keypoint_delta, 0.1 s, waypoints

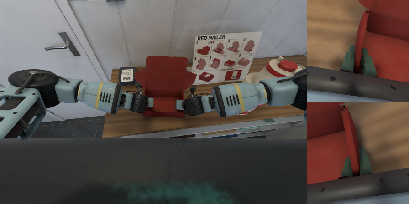R 174 534 326, 3 84 54, 100 -1 -5, 9. L -53 520 338, 3 82 57, 100 0 -5, 15. Base. Head 0 57. Camera 554, 0 84 54, 100 0 0

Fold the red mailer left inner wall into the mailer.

R501514498508496505491496506 L497503502492500501506499500 B500500500 E499500
